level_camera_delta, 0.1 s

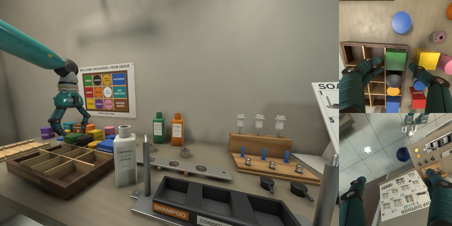R 470 -207 -7, 0 100 1, -76 -1 65, 126, tips 0 -75 146, 12 74 147, -12 74 147. L -387 128 441, 0 100 0, 34 0 94, 58, tips 0 38 145, 12 -37 147, -12 -37 147. Base. Head 40 8. Camera 220, 0 14 99, 100 0 0

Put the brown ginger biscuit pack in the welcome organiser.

R500500500 L500485500500500500501t500500500i500500500m500499500
